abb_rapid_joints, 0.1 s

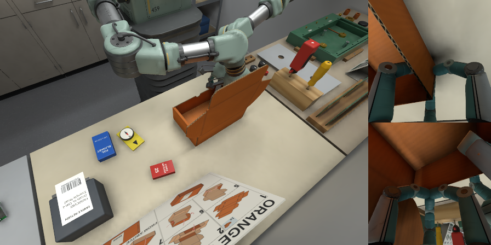R joints 85 14 -88 86 -122 84 107, 559 51 79, 16 31 -94, -54 83 17, 0, tips 0 -8 132, 5 3 133, -7 4 132. L joints 94 23 -110 111 -122 76 -106, 459 42 20, 12 -12 -99, -99 -9 -11, 13, tips 0 15 130, 11 -5 128, -15 -7 129. Torso joints 356. Base. Camera 807 -365 578, -46 30 -84, 54 84 1
T_ROB_R: MoveAbsJ [85.4,13.9,-88.1,85.8,-122.5,83.5,106.9], vmax, fine, tool0;
T_ROB_R: g_MoveTo 0.0;
T_ROB_R: Set_thumb [0.0,-7.8,132.2];
T_ROB_R: Set_index [5.3,3.3,132.6];
T_ROB_R: Set_middle [-6.9,4.0,132.4];
T_ROB_L: MoveAbsJ [94.0,22.7,-110.1,110.8,-122.1,76.1,-105.7], vmax, fine, tool0;
T_ROB_L: g_MoveTo 13.1;
T_ROB_L: Set_thumb [0.0,14.8,129.7];
T_ROB_L: Set_index [10.8,-4.9,128.1];
T_ROB_L: Set_middle [-15.5,-7.0,129.4];
Set_torso [356.3];
Set_base [0.0,0.0,0.0];

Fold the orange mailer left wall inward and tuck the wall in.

T_ROB_R: MoveAbsJ [84.4,13.8,-88.5,85.1,-122.8,82.9,106.8], vmax, fine, tool0;
T_ROB_R: Set_thumb [0.0,-5.8,131.3];
T_ROB_R: Set_index [0.9,0.7,130.3];
T_ROB_R: Set_middle [-3.7,0.9,130.3];
T_ROB_L: MoveAbsJ [93.7,22.6,-110.1,110.4,-122.1,75.7,-105.9], vmax, fine, tool0;
T_ROB_L: g_MoveTo 0.0;
T_ROB_L: Set_thumb [0.0,10.2,127.8];
T_ROB_L: Set_index [-4.9,0.1,112.3];
T_ROB_L: Set_middle [0.3,1.1,118.2];
